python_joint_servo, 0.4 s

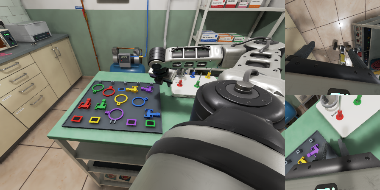R joints 84 103 -92 126 55 -97 112, 275 -540 951, 2 -57 -82, -100 -2 -1, 36. L joints -30 124 32 98 119 -84 25, 420 358 1069, 0 0 -100, 0 -100 0, 110. Torso joints 398. Base. Head -55 40. Camera 89 -70 1281, 44 -63 -64, -82 -57 0
right.servo_j([1.474, 1.803, -1.600, 2.207, 0.953, -1.687, 1.956])
right.gripper.move(0.036)
left.servo_j([-0.515, 2.167, 0.566, 1.714, 2.073, -1.469, 0.431])
left.gripper.move(0.110)
torso.move(0.398)
base.move(0.000, 0.000, 0.000)
head.move(-0.958, 0.695)

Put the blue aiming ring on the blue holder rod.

right.servo_j([1.486, 1.566, -1.573, 2.082, 1.148, -1.857, 2.304])
